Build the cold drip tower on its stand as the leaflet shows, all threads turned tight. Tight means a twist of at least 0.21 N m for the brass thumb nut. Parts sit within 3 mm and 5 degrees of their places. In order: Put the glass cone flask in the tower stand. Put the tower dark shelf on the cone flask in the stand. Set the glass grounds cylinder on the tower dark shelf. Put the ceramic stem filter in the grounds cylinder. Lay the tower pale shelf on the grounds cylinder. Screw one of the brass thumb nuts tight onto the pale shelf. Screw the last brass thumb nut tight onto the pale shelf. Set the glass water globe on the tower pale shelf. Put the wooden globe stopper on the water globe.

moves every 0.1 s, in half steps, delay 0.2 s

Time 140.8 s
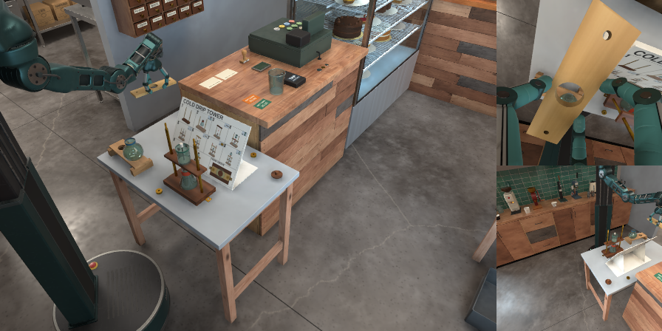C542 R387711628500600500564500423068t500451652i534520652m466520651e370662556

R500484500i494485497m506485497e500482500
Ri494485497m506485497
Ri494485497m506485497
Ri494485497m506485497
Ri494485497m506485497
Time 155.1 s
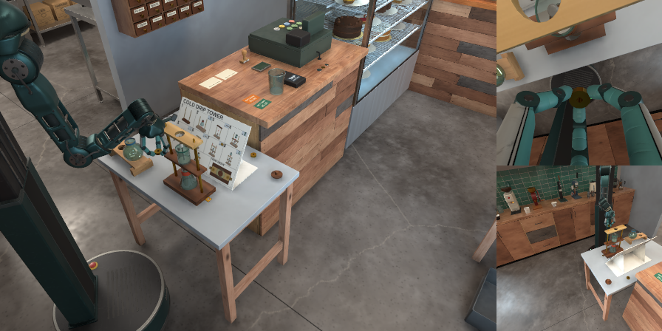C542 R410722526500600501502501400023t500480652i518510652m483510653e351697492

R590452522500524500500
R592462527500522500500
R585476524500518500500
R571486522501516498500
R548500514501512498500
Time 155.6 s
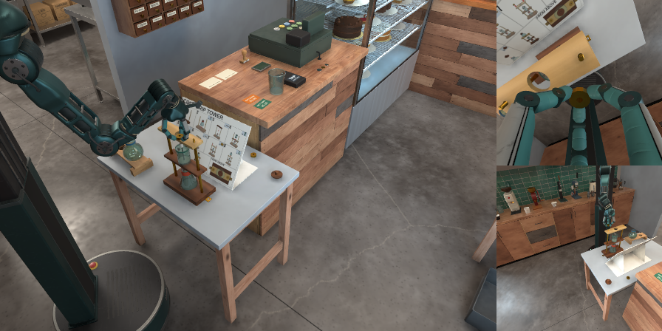C542 R432709531500600501478501402023t500480652i518510652m483510653e374690499

R529510508
R512510503501502498500t500509496i489494495m512493494
Rt500507497i492495496m510494495
hold
hold
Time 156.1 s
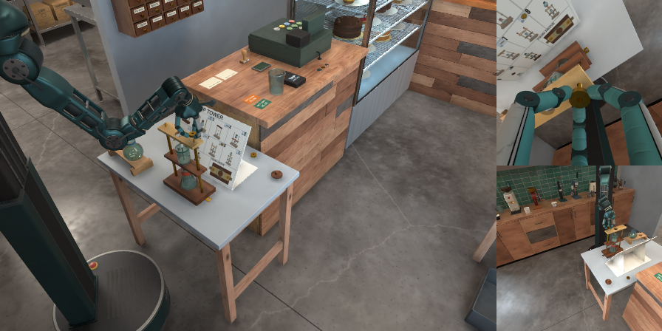C542 R442710534500600501471501404023t500480652i518510652m483510653e382686501

R502502501
R502506501
R502510499
R502512499
R500510500
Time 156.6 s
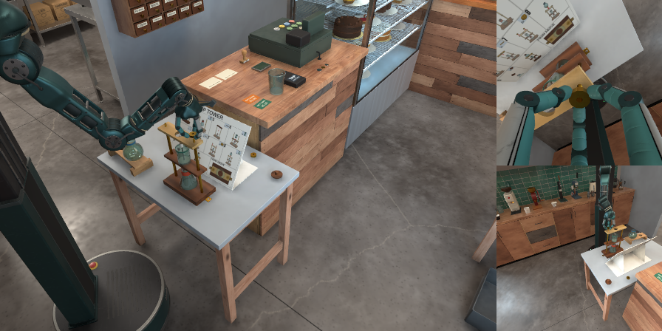C542 R442711534501600501471501404024t500480652i518511652m483510653e381686501

R500510500
R500512500
R500512500
R500512500
R500512500
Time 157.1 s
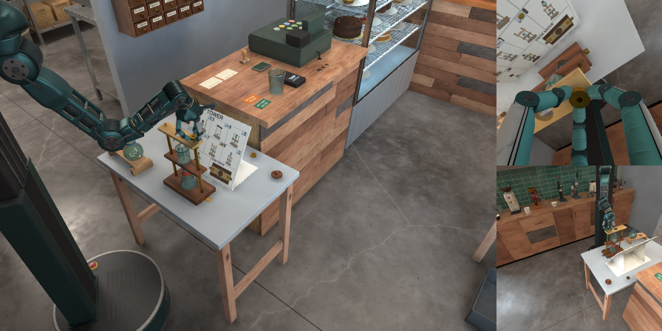C542 R442714534501600501471501404024t500480652i518511652m483510652e380686501

R500510500
hold
Rt500509496i490494495m511493494
Rt500510496i489493495m513492494
Rt500511495i487492494m514492493
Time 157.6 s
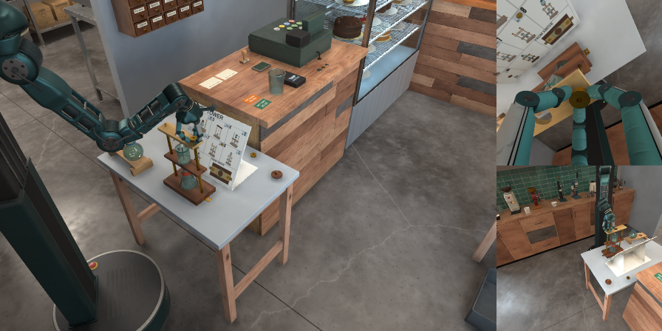C542 R442715534501600501471501404023t500480652i518510652m483510652e380687500

R495502494499500502500t500506498i493496497m508495497
R487498482t500501500i499500500m501500500
R487498471t500499500i501501500m499501500
R507498469t500501499i502501500m497502500
R524500480t500504498i503502500m496502500
R534502504i502501500
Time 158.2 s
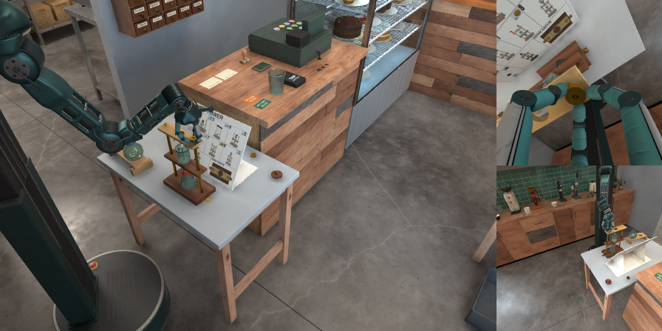C542 R441715531501600501472501404028t500472655i518510652m484509652e379688499

R528502525t500508497
R513500541498500499500
R495500546t500501499i499500500
R474502538t500499500m510494497
R460502517m512493497
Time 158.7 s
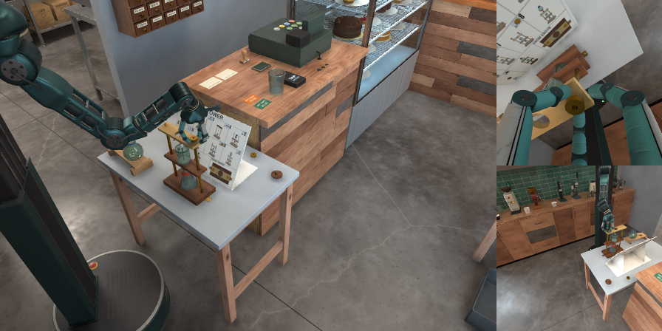C542 R446715534499600500472500404036t500478652i520512652m471517655e384684501

R459500492
R466502467m501499500
R482504453i489494497m498501501
R504500457i488493496
R527500470i494496498
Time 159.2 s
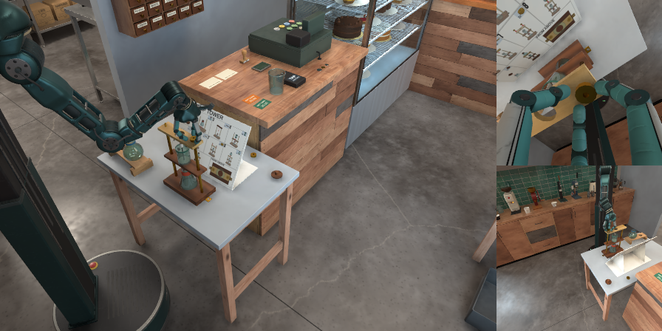C542 R439715534500600500472500404032t500477652i526515654m482510652e378688501

R544502486t500508498i499500500
R548502506t500511497i502501501
R536502521t500511497
R515498535
R491500545t500499500m508495497
